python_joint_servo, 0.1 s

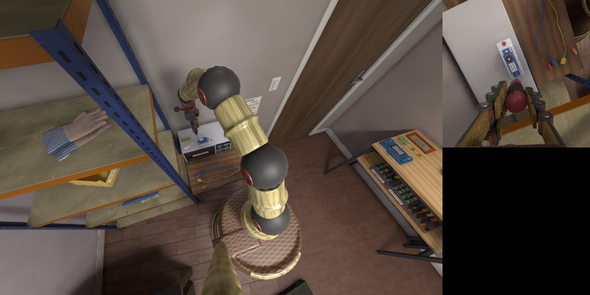R joints -14 29 29 76 0 47 124, 659 159 202, -2 0 -100, -94 34 1, 29. Torso joints 440. Base. Camera 41 174 1004, 46 -15 -88, -30 -95 0
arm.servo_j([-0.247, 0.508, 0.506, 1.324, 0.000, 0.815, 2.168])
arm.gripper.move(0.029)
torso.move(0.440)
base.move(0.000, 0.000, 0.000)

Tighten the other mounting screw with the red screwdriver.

arm.servo_j([-0.246, 0.504, 0.512, 1.331, 0.002, 0.798, 2.348])
arm.gripper.move(0.020)
